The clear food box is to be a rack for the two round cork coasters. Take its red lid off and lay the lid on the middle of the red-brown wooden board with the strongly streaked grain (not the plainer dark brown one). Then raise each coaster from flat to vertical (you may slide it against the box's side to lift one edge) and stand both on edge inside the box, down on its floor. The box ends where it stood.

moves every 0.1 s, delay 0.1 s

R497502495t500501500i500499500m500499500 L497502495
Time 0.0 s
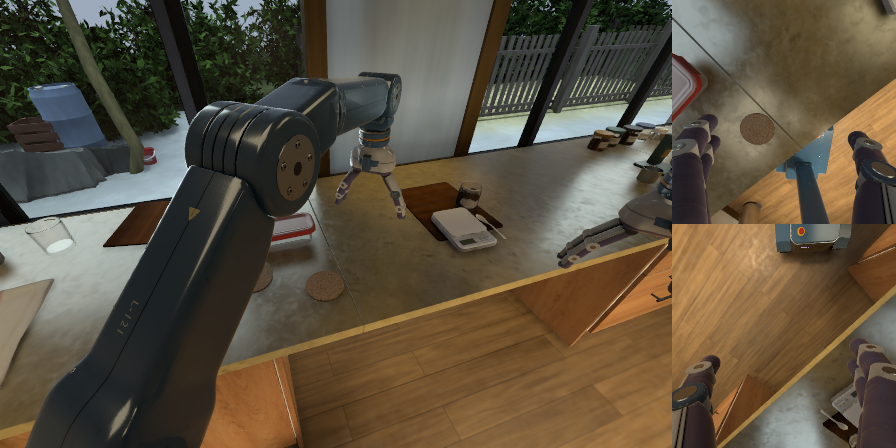C537 R617585329501600501412500547126t500425646i512574647m488574647e576524252 L518585382501600501588500453126t500575645i512426647m488426647e477524305

R491506496499503504500t500512500i500488500m500488500 L489503500502503497500
R482512500500508509500 L476507507506507494500
R471520504500514515500t500511499i500490499m500490499 L459511514511512489500
R462524507499518520500t500502500i500499500m500499500 L446514519514516485500
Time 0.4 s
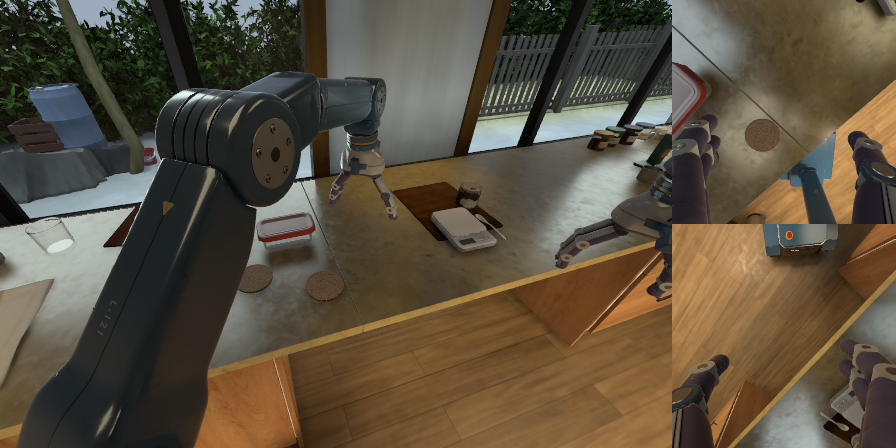C537 R613588331493600502416493553110t500436646i512562647m488562647e576525253 L512587385507600506585498447126t500575645i512426647m488426647e472521304

R457526509499521523500t500512502i500491502m500491502 L438517521517519483500
R456527510498521524500t500499500i500499500m500499500 L437519522518520483500
R458526511498521524500t500500499 L438519522517519484500
R459525512497521525500t500505500i500494500m500494500 L437519522516519484500
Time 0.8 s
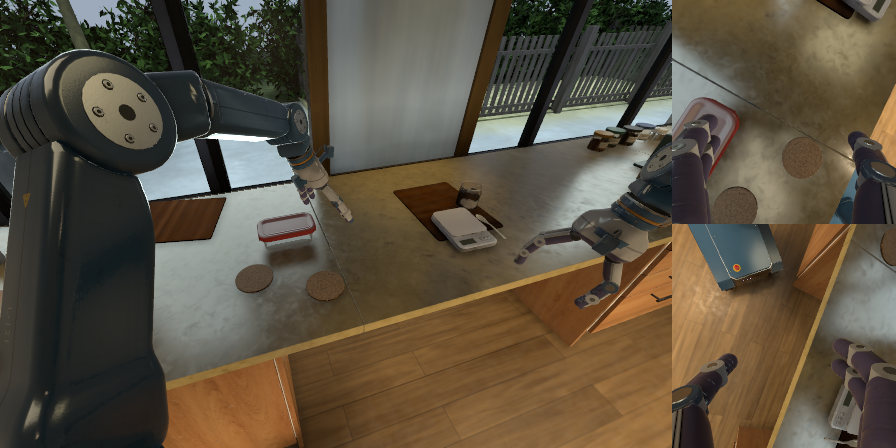C537 R597597337465593506440472575100t500441647i512558648m488558648e578530257 L490595394535591522566493425126t500575645i512426647m488426647e443516304

R460524513496521525500t500499500i500501500m500501500 L437519521516519484500
R461523514496520525500t500498499i500502499m500502499 L440518519515517485500
R461522514496520525500 L443517518515516486500
R463521515495520525500t500498499 L449515516513515487500
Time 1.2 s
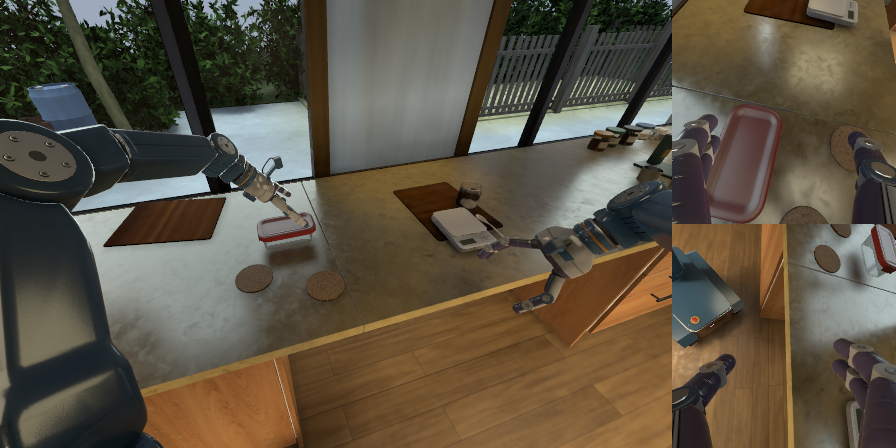C537 R581607344438577516476462589101t500440646i512558647m488558647e579537261 L467603404561574528543499410126t500575645i512426647m488426647e413532308

R464520516495520525500i500501500m500501500 L456513513512513489500
R464520517494519525500 L466509510510510491500
R463520517493519525500 L478504504507506495500
R463520516493519525500 L490500498503503498500
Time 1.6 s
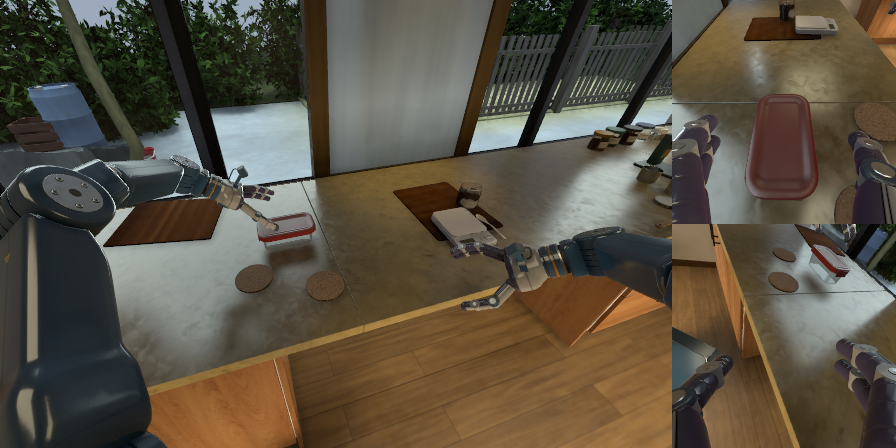C537 R566615352422555529513469594104t500439645i512560647m488560647e578544265 L451608411576559526526508404126t500575645i512426647m488426647e407547314

R463520516492518525500
R465519516492518525500
R469517514493515522500
R474514510495513518500
